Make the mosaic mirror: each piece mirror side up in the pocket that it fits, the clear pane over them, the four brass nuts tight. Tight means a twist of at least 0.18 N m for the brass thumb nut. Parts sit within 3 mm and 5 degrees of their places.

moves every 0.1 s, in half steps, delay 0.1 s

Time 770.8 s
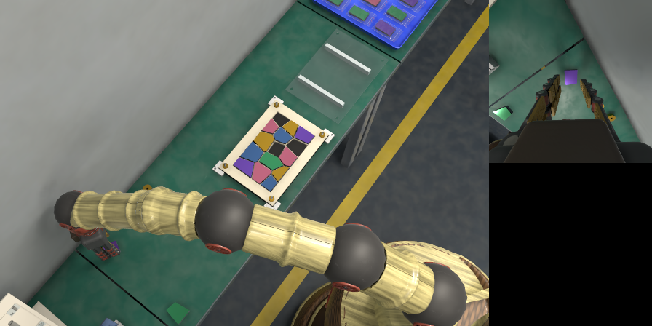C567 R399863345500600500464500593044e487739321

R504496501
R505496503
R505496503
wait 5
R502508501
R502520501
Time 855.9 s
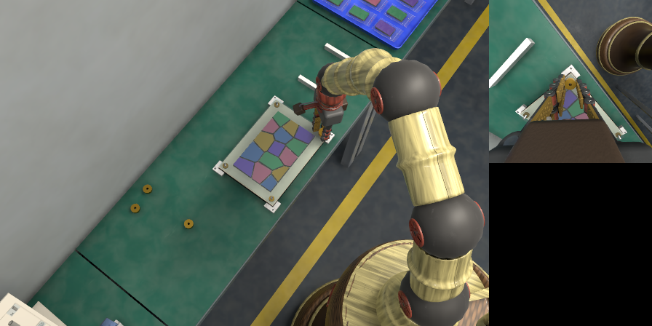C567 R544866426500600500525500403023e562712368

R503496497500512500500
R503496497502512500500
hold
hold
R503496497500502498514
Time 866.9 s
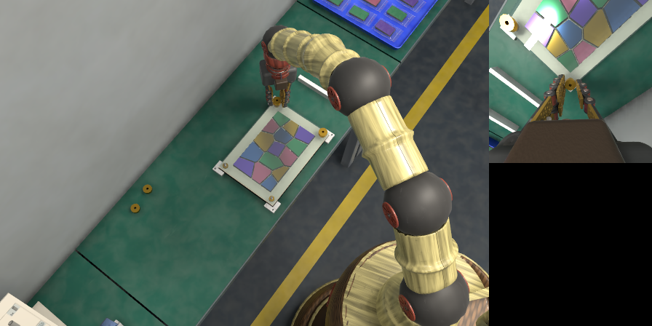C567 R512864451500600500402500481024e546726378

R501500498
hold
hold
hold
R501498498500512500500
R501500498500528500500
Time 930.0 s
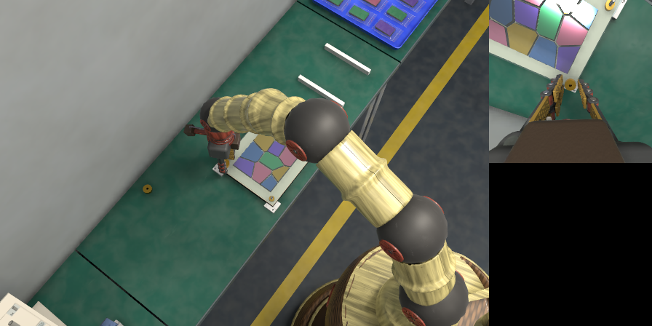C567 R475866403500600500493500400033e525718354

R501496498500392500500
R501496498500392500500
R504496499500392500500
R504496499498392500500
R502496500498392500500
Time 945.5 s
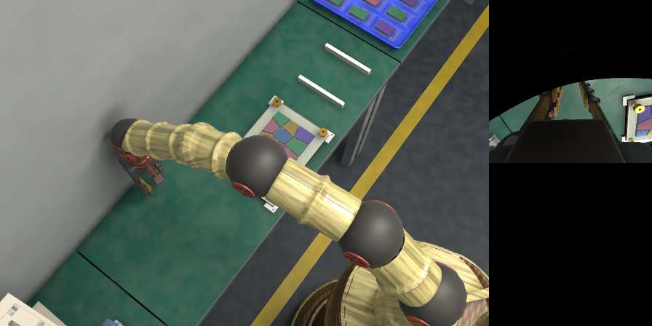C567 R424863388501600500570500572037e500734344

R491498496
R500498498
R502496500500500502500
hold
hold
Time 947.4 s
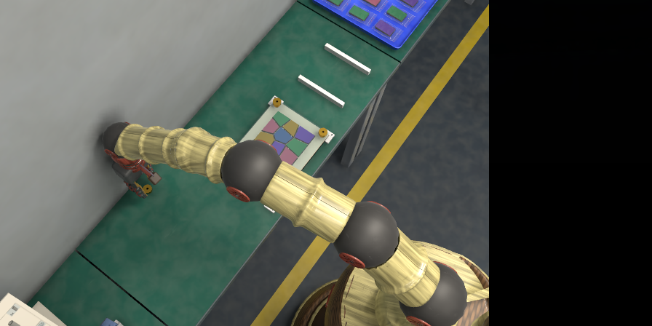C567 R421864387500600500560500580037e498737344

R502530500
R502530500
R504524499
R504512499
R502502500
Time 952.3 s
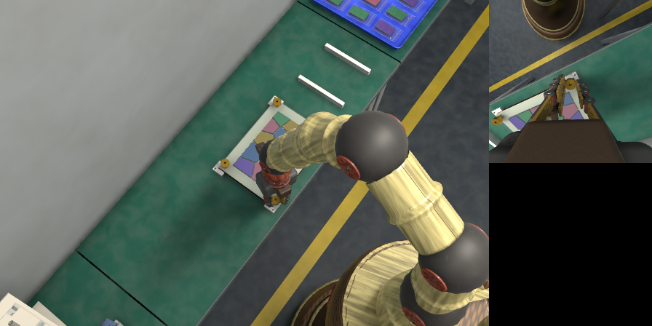C567 R509862375500600500412500452024e544701339

R489498515
R490498517
R495500512
R497500505
R500500500
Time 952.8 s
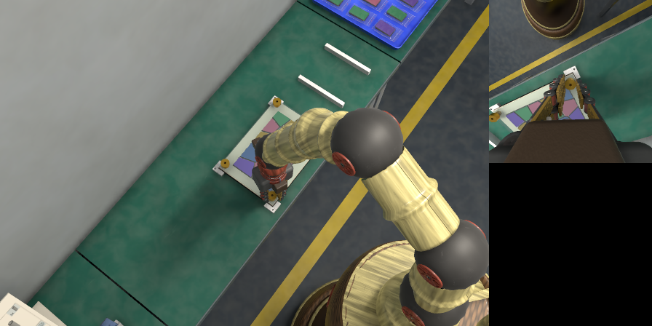C567 R507863379500600500412500452024e542702341

R501500498
R501502498
R502502500
R502502500
hold
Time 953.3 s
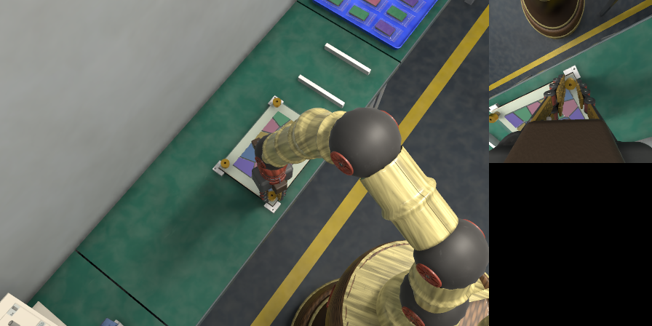C567 R507864379500600500412500452024e542703341

R501500498
hold
hold
hold
R501498498500512500500
R501500498500528500500
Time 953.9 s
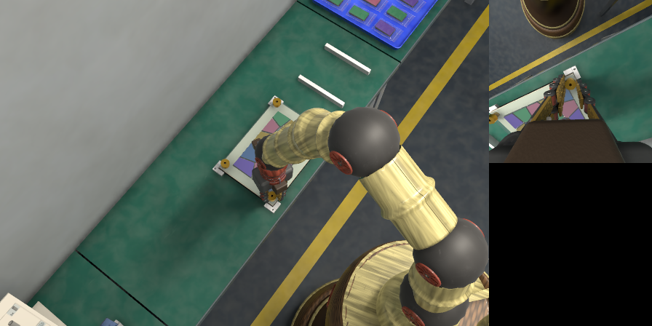C567 R507865379500600500412500452024e541704342

R501500498500560500500
R501500498500592500500
R501500498500608498500
R500500500500610498500
R500500500500610500500
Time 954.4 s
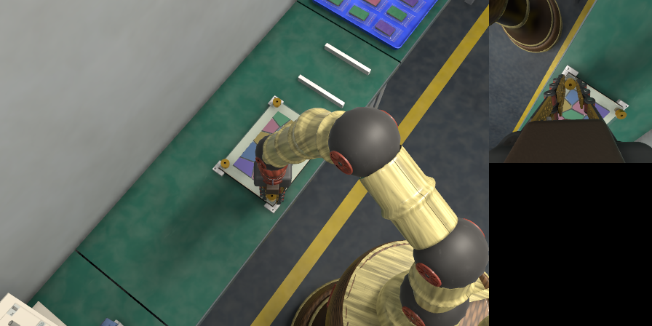C567 R507865379500600500401500513024e541704342

R500500500502612500500
R500500500502612500500
R500500500500610500500
R500500500500610500500
R500500500500610500500
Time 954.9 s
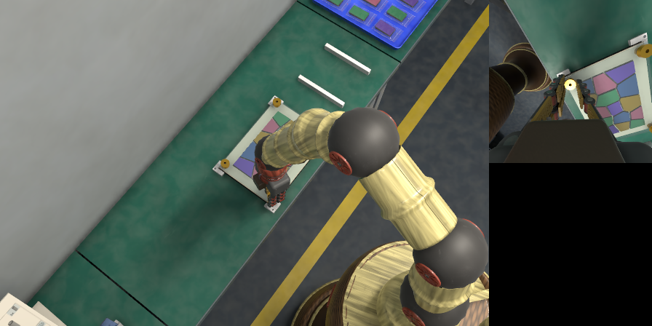C567 R507865379500600500459500591024e541704342

R502500500502610500500
R502500500502612500500
R502500500500612500500
R502500500500610500500
R502500500502610500500
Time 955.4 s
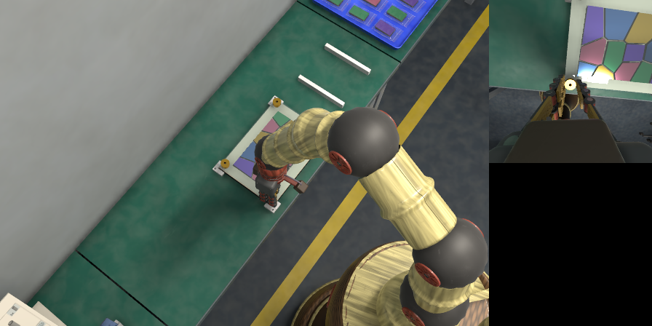C567 R507865379500600500557500582024e541704342

R502500500502610500500
R502500500502610500500
R502500500502612500500
R502500500502612500500
R502500500500610500500
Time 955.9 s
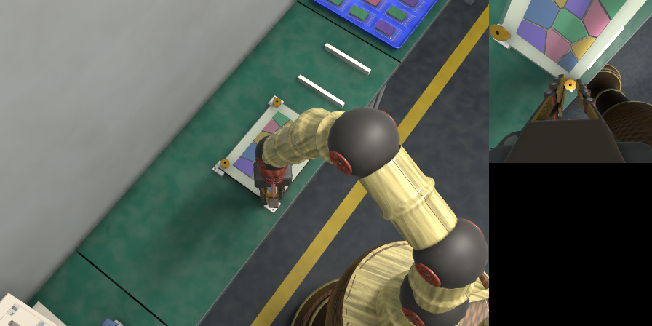C567 R507865379500600500600500505024e541704342

R502500500500610500500
R502500500502610500500
R502500500501610498500
R502500500500612498500
R502500500500612500500
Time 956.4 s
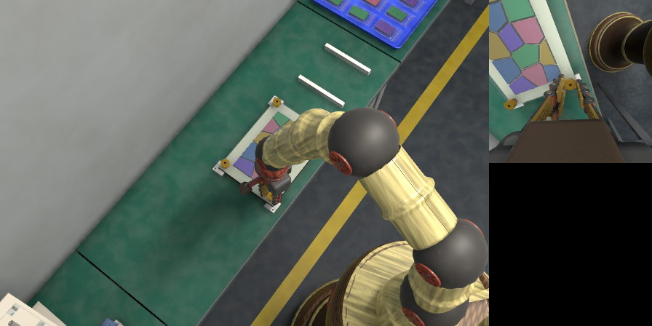C567 R507865379500600500556500417024e541704342

R501500498500610500500
R501500498502610500500
R501500498502604500500
R501500498500566500500
hold
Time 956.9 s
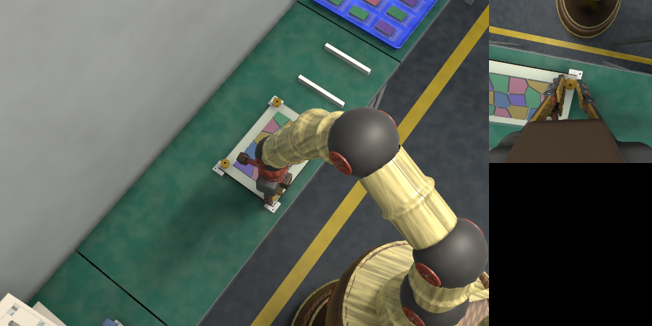C567 R507865379500600500451500413024e541704342

R501500498500504500500
hold
hold
R501500498500496500510
R501500498500490500509
R501500498500478500500
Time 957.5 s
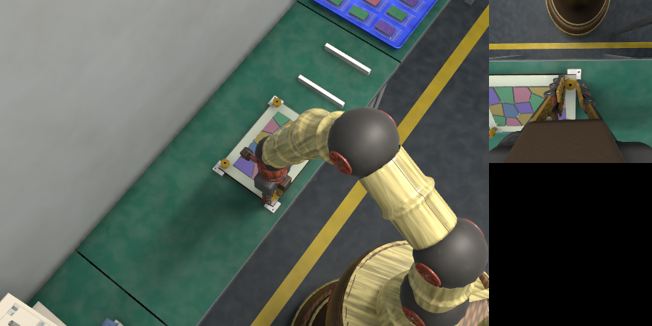C567 R507865379500600500443500418024e541704342

R501500498500464500500
R502498500500434500500
R502496500500406500500
R502496500500394500500
R501496498498392500500
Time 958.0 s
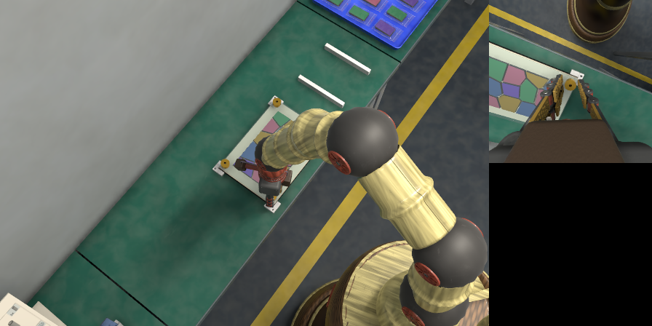C567 R507865379500600500488500401033e541704342

R503496497498392500500
R502498500500392502500
R502498500500390502500
R502496500500390500500
R502496500500392500500
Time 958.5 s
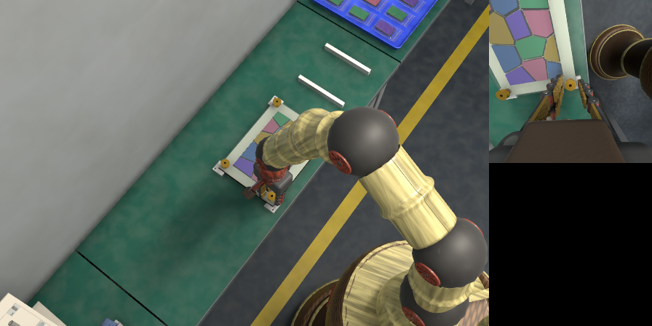C567 R507865379500600500578500438033e541704342

R502498500500392500500
R502498500500392500500
R502496500500392500500
R501496498498392500500
R501498498498390500500
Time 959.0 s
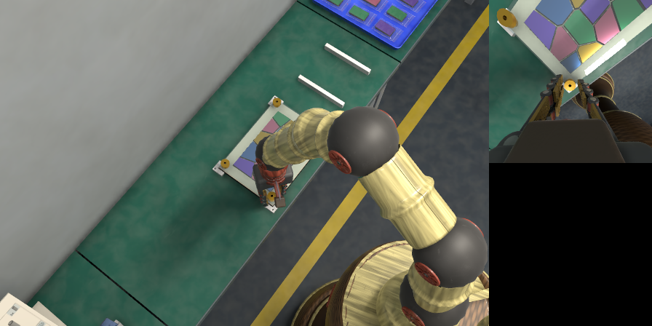C567 R507865379500600500594500533033e541704342

R500498500500390500500
R500496500500392500500
R500496498500392502500
R501498498500392502500
R501498498500392500500
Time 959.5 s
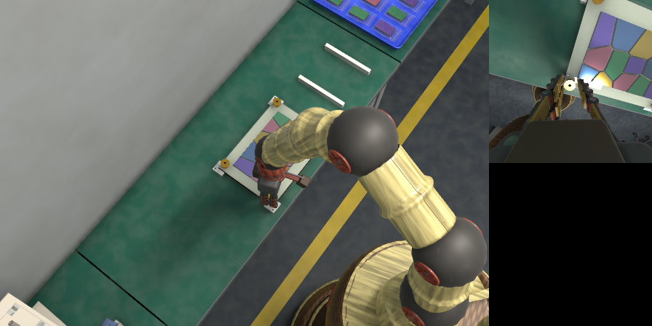C567 R507865379500600500521500598033e541704342

R500496500500390500500
R500496500500390500500
R501498498500392500500
R501498496500392502500
R501496496500392502500
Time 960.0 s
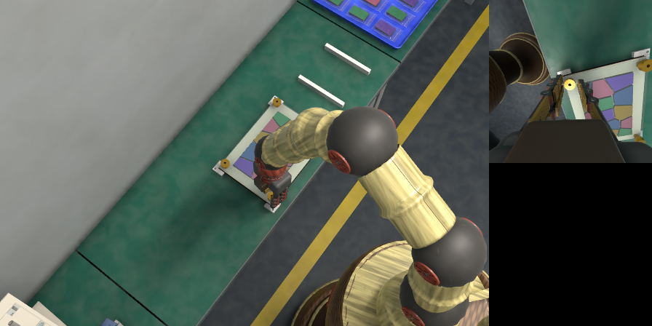C567 R507865379500600500428500569033e541704342

R501496498500392500500
R500496498500392500500
R500498498500390500500
R501498498500398500500
R501496498498436500500
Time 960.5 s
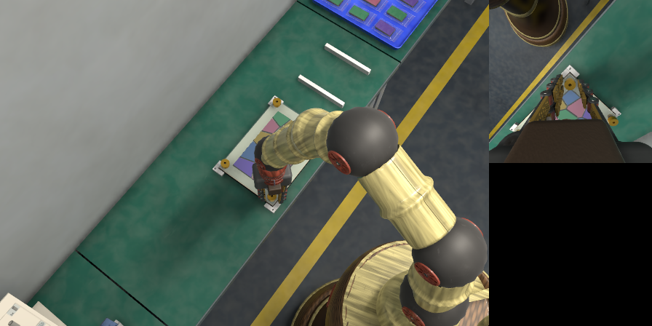C567 R507865379500600500403500475033e541704342

R501496498
hold
hold
R502496500502502500489
R502496500502504500500
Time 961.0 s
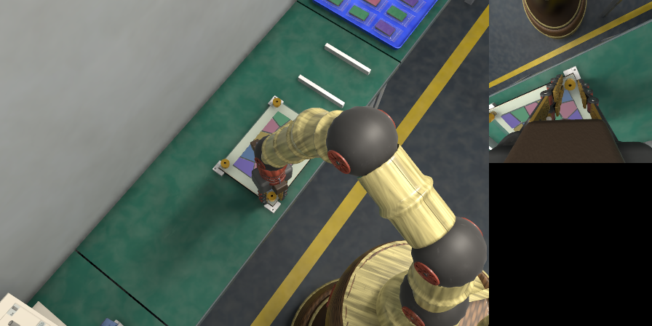C567 R507865379500600500414500449033e541704342

R501498498500510500500
R501498498500520500500
R502496500500540500500
R500496500500562502500
R500496500500582500496
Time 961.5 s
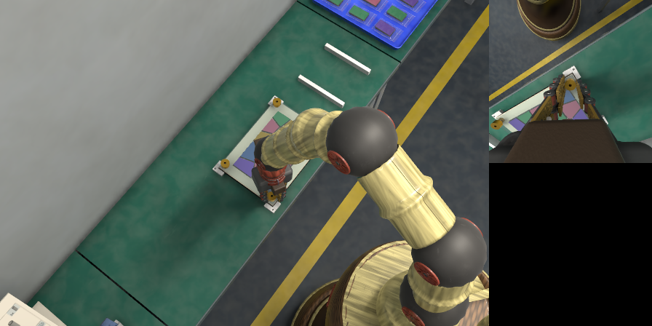C567 R507865379501600500409500460024e541704342

R500496500500598500500
R500496500502604500500
R500496500502606500500
R502496500502606500500
R502496500500606500500
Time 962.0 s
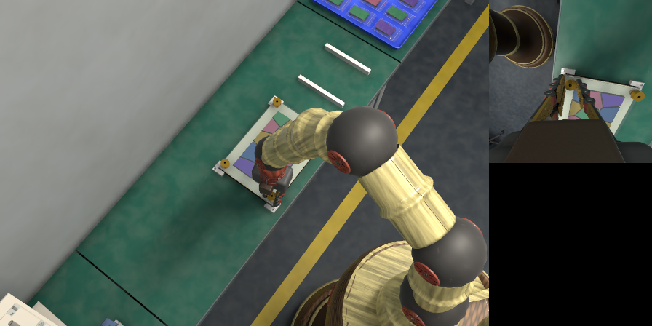C567 R507866379500600500409500541023e541704342

R502496500500604500500
R502496500500604500500
R502496500500606500500
R502496500500606500500
R502496500502606500500
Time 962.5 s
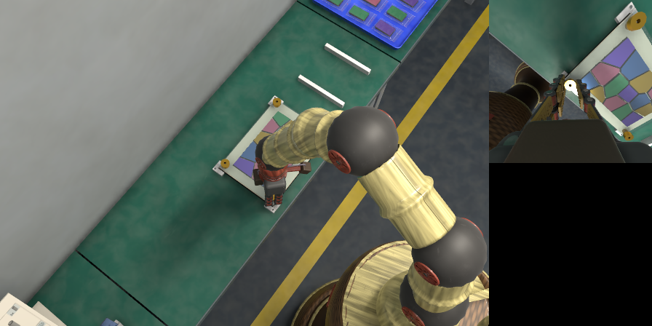C567 R507866379500600500494500600023e541704342

R502496500501606498500
R502496500500606500500
R502496500500606500500
R502496500502604500500
R502496500502604500500
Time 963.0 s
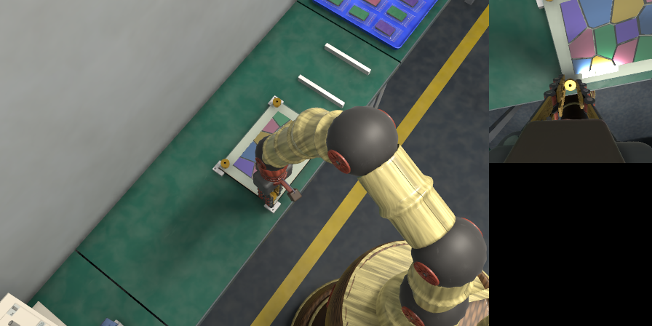C567 R507866379500600500574500567023e541704342

R502496500500606500500
R502496500500606500500
R502496500502606500500
R501496498502606500500
R501496498502604500500
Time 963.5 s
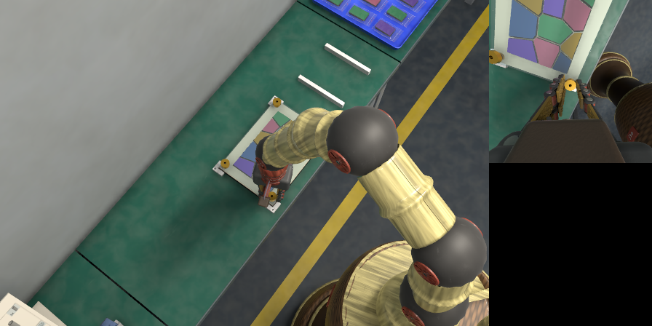C567 R507866379500600500594500466023e541704342

R501496498500604500500
R501496498500606500500
R501496498500606500500
R501496498500606498500
R501496498500606498500
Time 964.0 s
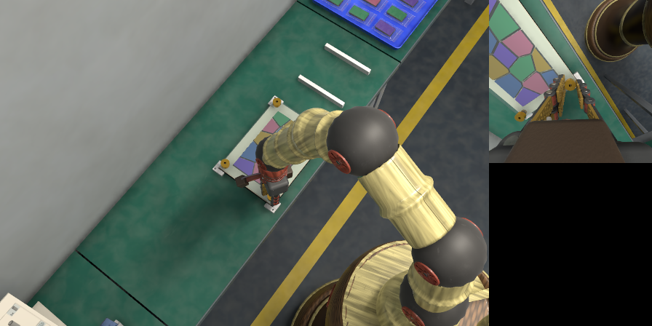C567 R507866379499600500524500403023e541704342

R501496498500606500500
R502496500500598500500
R502496500500560500500
R501496498502522500500
hold
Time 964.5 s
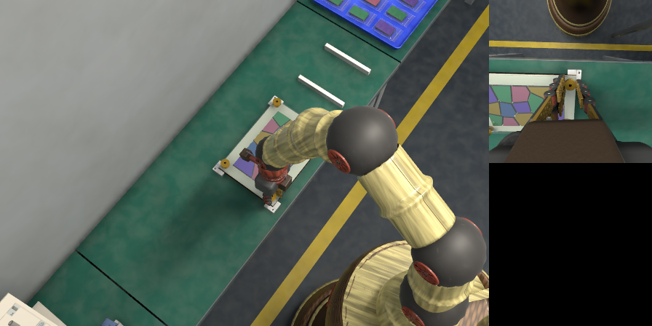C567 R507866379500600500443500418023e541704342

R501496498500500500500
hold
hold
R502496500500496500510
R502496500500490500500
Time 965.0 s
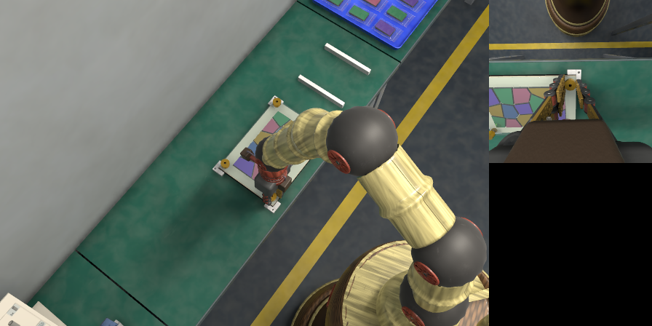C567 R507866379500600500442500419023e541704342

R501496498500478500500
R501496498500464500500
R501496498500434500500
R501496498500406500500
R502496500500394500500
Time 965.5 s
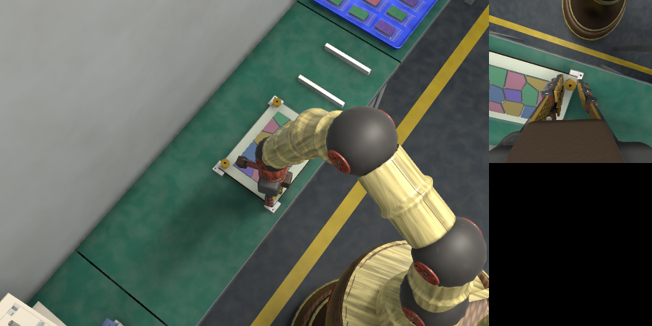C567 R507866379500600500469500405030e541704342

R502496500500392500500
R502496500498392500500
R501496498498392500500
R502498500500392500500
R502498500500390500500
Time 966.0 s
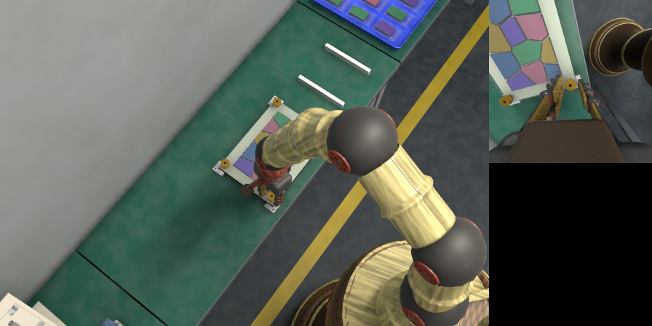C567 R507866379500600500571500429033e541704342

R502496500500390500500
R502496500500392502500
R502496500499392502500
R501498498498392500500
R500498500500392500500
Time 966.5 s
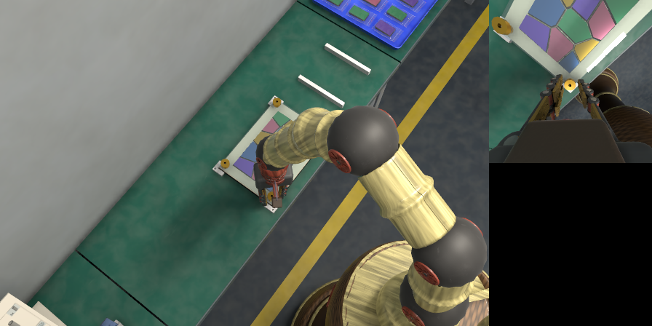C567 R507865379500600500597500523033e541704342

R502498500500390500500
R502496500500390500500
R500496498500392502500
R500496498500392502500
R501498498500392500500
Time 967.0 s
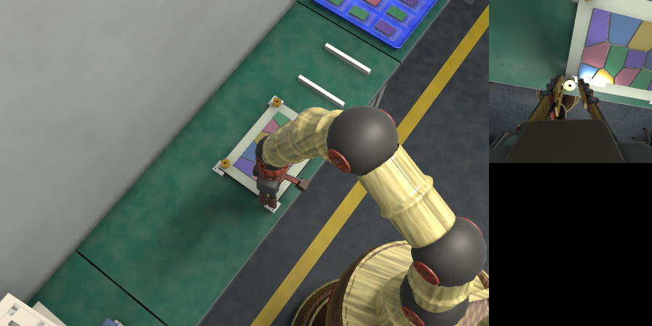C567 R507866379500600500531500595033e541704342

R502498500500392500500
R500496498500392500500
R500496498500392500500
R500496498500392502500
R501498498500390502500
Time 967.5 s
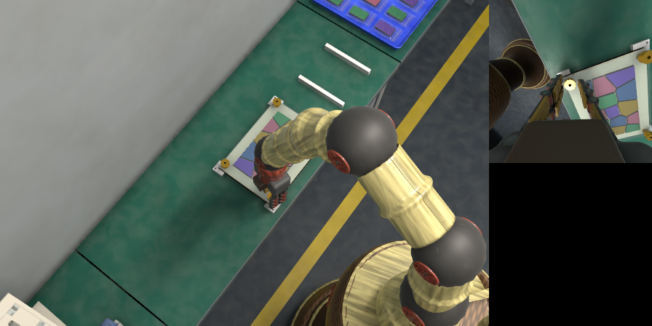C567 R507866379500600500436500577033e541704342

R501496498500390500500
R501496498500392500500
R500498498500392500500
R501498498500392500500
R501496498498398500500
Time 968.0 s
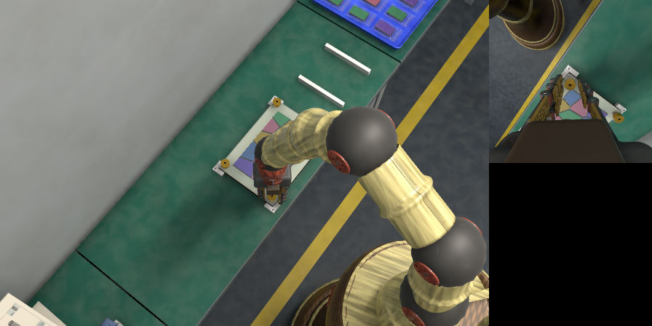C567 R507866379500600500401500485033e541704342

R501496498498436500500
R501498498500478502500
hold
hold
R502496500500502500488
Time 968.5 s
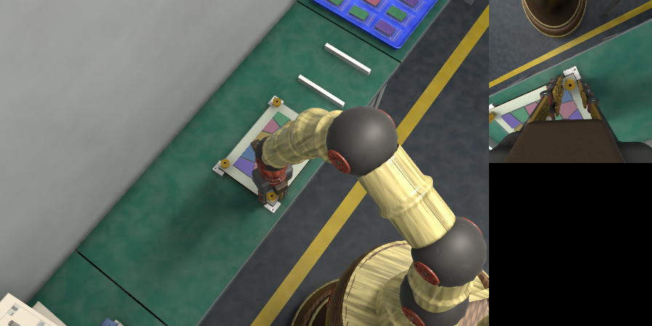C567 R507866379500600500414500449033e541704342

R502496500500504500500
R501496498500510500500
R501498498500520500500
R501498498500540500500
R500498500500562500500
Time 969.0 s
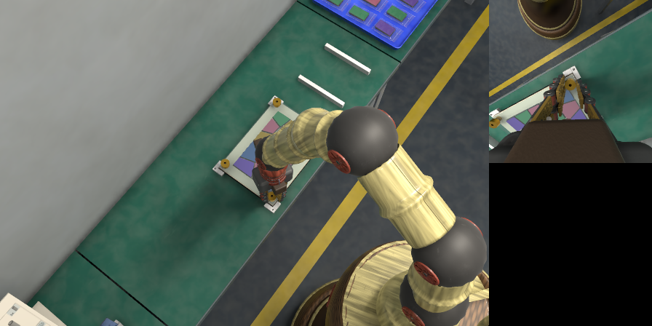C567 R507866379500600500408500460024e541704342

R500498500500584500500
R500498500501598498496
R500498500501604498500
R502498500500604500500
R502498500500606502500
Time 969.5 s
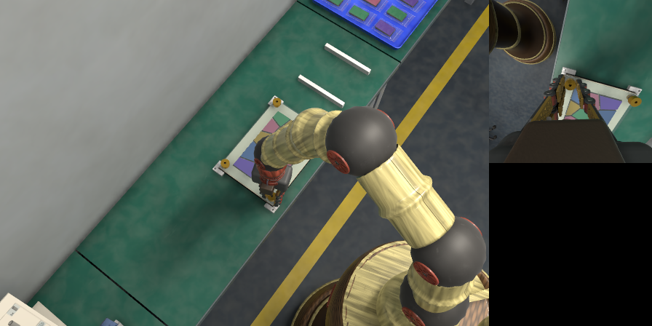C567 R507866379500600500409500542024e540704342

R502498500502606500500
R502498500502604500500
R502498500500606500500
R502498500500606500500
R502498500500606500500
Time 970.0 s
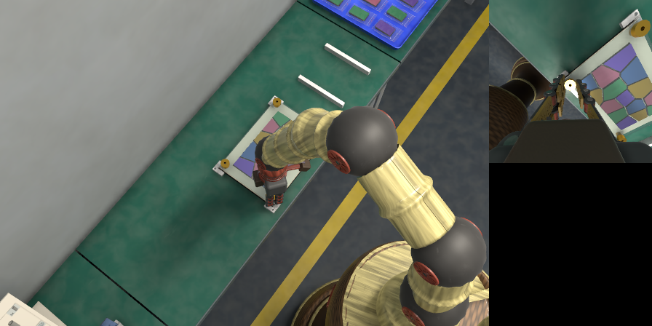C567 R507866379500600500485500599024e541704342

R502498500500606500500
R502498500500606500500
R502498500500604500500
R502498500502604500500
R502498500502606500500
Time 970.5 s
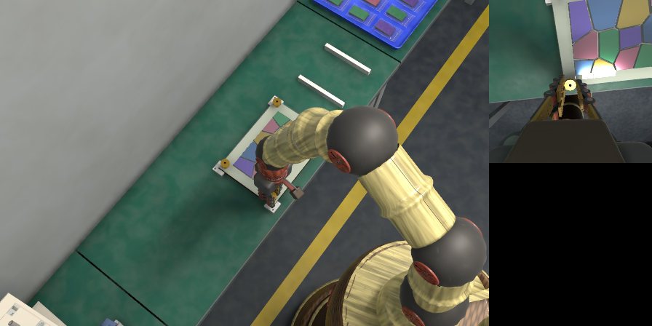C567 R507866379500600500574500568024e541704343

R502498500500606500500
R502498500500606500500
R502498500500606498500
R502498500501604498500
R502498500502604500500
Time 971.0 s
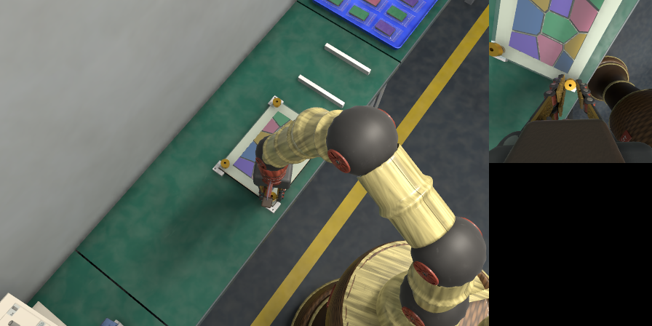C567 R507866379500600499597500475024e541704343

R502498500502606500500
R502498500500606500500
R501498498500606500500
R501498498502606500500
R501498498501604498500
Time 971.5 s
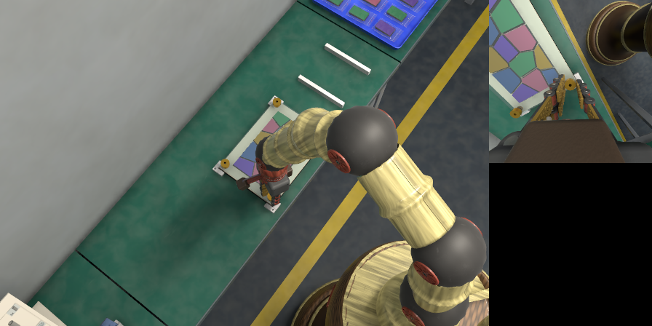C567 R507866379500600500533500406023e541704343

R502498500500604500500
R502498500500606500500
R502498500500600500500
R502498500500562500500
R501496498500522500500
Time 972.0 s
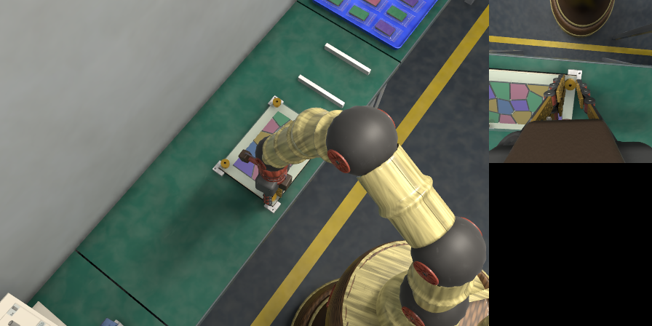C567 R507866379500600500444500417023e541704343

hold
hold
R501496498500496500510
R501496498500490500509
R501496498500478500500
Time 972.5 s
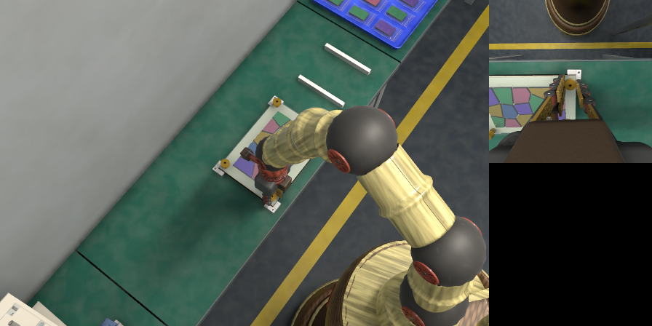C567 R507866379500600500443500418023e541704342

R501496498500464500500
R502498500500434500500
R502498500500406500500
R501498498500394500500
R501496498500392500500
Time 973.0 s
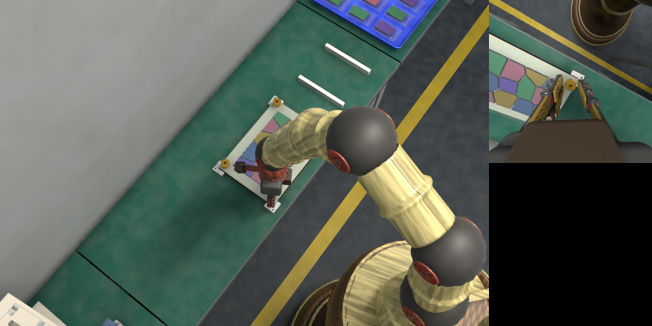C567 R507866379500600500498500400033e541704343

R502496500500392500500
R502496500500392502500
R502498500499392502500
R504498499498392500500
R502496500500392500500
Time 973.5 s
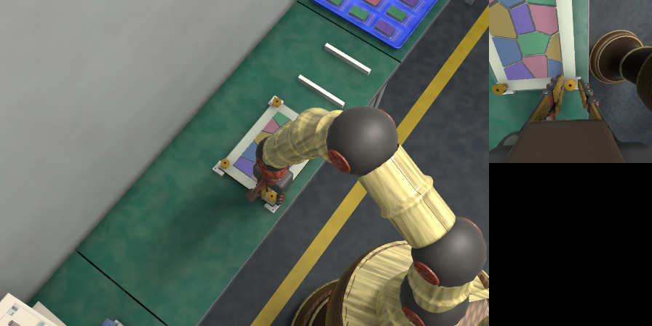C567 R507866379500600500583500445033e541704342

R502496500500390500500
R501496498500390500500
R502498500500392500500
R500498500500392500500
R500498500500392500500
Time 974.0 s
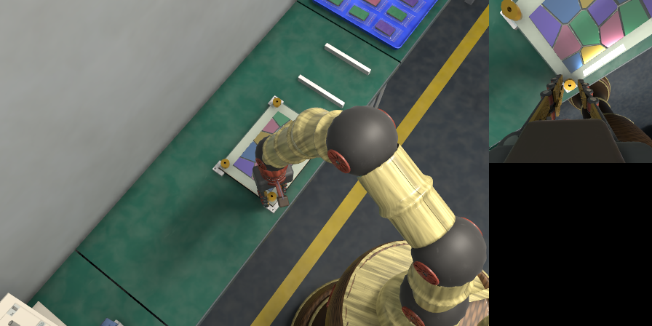C567 R507866379500600500591500542033e541704342

R500496498500392502500
R501496498499392502500
R502496500500392500500
R500498500500392500500
R500498498500390500500
